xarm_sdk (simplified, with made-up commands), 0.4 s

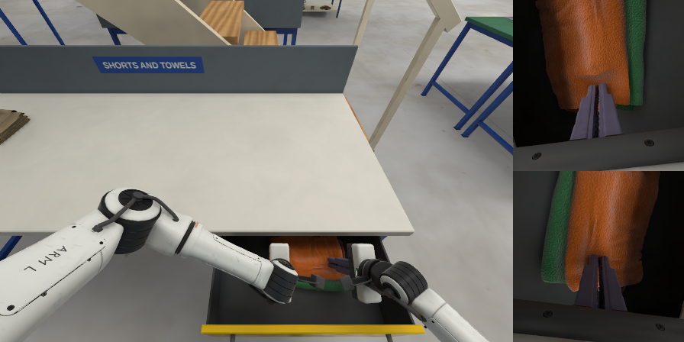R 356 -241 670, 42 19 -89, 91 0 42, 4. L 356 -76 668, 41 -12 -91, -91 0 -41, 4. Base. Head 0 49. Camera 147 0 1356, 65 0 -76, 0 -100 0
right.set_servo_cartesian([356.4, -241.4, 670.2, 154.6, -9.7, 94.7])
right.set_gripper_position(27)
left.set_servo_cartesian([356.3, -76.3, 668.0, -155.6, -6.2, -92.8])
left.set_gripper_position(26)
base.move(0.0, 0.0, 0.0)
head.move(0.0, 49.3)

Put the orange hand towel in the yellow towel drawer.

right.set_servo_cartesian([371.3, -241.5, 672.1, 149.4, -9.2, 95.6])
right.set_gripper_position(47)
left.set_servo_cartesian([371.7, -76.2, 669.6, -150.1, -5.6, -93.3])
left.set_gripper_position(46)
